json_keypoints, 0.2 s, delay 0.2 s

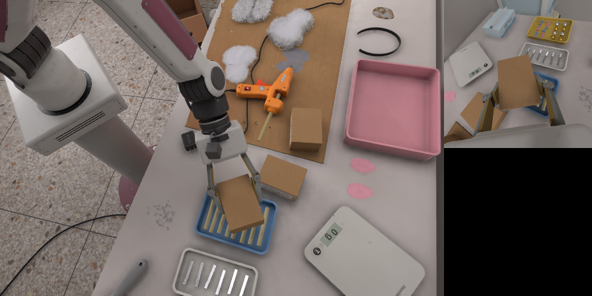R 260 -543 121, -20 -66 -72, -96 29 0, 77. Camera 213 -686 721, 13 41 -90, 83 -54 -13
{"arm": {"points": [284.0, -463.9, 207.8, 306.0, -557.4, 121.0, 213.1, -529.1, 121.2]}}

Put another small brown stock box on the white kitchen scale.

{"arm": {"points": [345.3, -559.0, 208.4, 383.9, -646.7, 122.4, 291.1, -637.5, 121.9]}}
